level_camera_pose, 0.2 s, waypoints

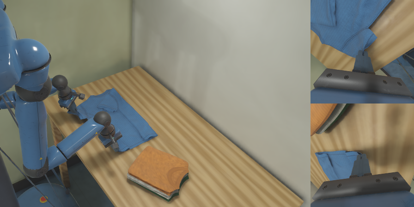R -120 1169 1065, 22 96 17, -77 28 -58, 2. L -365 1147 1304, 16 96 24, -37 28 -89, 3. Base. Camera 2016, 4 64 77, 100 -6 0
R470792516522596517423528442002 L409787576516596524463528411003 B500500500

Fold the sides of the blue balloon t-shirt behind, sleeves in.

R472788518519597515423524442000 L413779579519595525459530414002
